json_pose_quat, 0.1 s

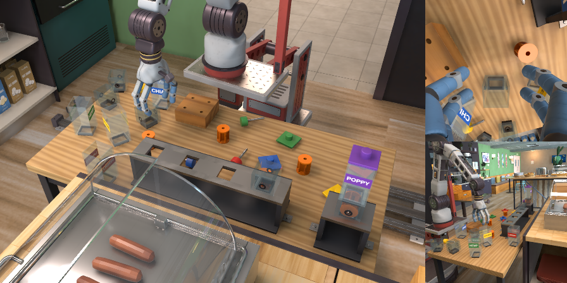R 728 1 117, 1 1 -100, 97 -25 0, 73, tips 18 -45 147, 18 44 146, -18 44 146, -18 -45 146. Base. Camera 1538 699 865, -65 -40 -65, -52 86 -1
{"arm": {"position": [0.728, 0.001, 0.117], "rotation": [0.001, -0.791, -0.611, -0.005], "gripper": 0.073, "thumb": [0.018, -0.045, 0.147], "index": [0.018, 0.044, 0.146], "middle": [-0.018, 0.044, 0.146], "ring": [-0.018, -0.045, 0.146]}, "base": [0.000, 0.000, 0.000]}

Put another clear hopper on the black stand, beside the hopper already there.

{"arm": {"position": [0.715, -0.043, 0.107], "rotation": [-0.002, -0.795, -0.607, -0.001], "gripper": 0.074, "thumb": [0.018, -0.044, 0.147], "ring": [-0.018, -0.044, 0.146]}}
